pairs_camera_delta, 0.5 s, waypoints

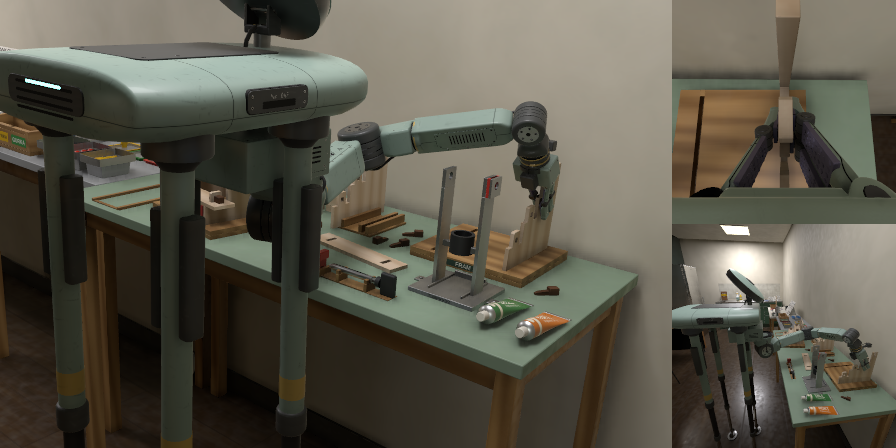R 468 -38 1704, 29 68 67, 78 24 -58, 8. Base. Camera 594, 6 -95 -31

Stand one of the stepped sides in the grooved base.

position x=-2 y=+4 z=+2 rotation rx=+0.0 ry=+0.4 rz=-1.2 grip=+15 | base forward=+0 left=+0 turn_left=+0.0
